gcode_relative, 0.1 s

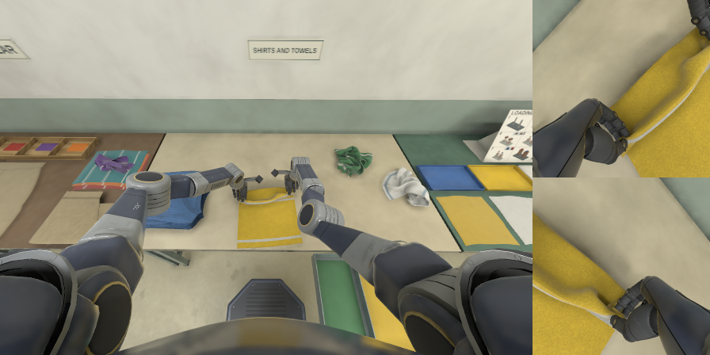R 578 -120 847, -42 -7 -91, 90 14 -42, 3, tips 19 39 124, 21 58 126, 4 57 124, -12 52 122, -27 54 110. L 535 114 848, -42 1 -91, -91 2 42, 0, tips 11 -42 123, 21 -55 124, 4 -57 125, -13 -51 122, -28 -53 109. Base. Head 0 54. Camera 108 1 1638, 58 0 -82, 0 -100 0

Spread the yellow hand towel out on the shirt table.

T1 G91 G1 X0.7 Y-0.1 Z-0.5 A0.2 B-0.5 C0.0 S0.3
T2 G91 G1 X0.7 Y0.0 Z-0.5 A-0.1 B-0.2 C0.0 S0.0
